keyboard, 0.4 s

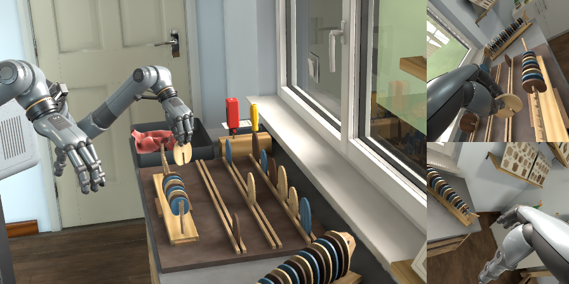R -304 519 1253, 0 100 0, 79 0 -61, 96, tips 17 -13 122, 29 106 123, 6 107 125, -18 107 121. L -139 708 1962, 10 99 -9, -59 13 80, 0, tips 16 -40 123, 24 -57 125, 6 -56 124, -13 -42 57. Base. Camera 1727, -2 34 94, 100 5 0

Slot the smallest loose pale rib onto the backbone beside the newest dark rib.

L> a25 f1 s48 e21
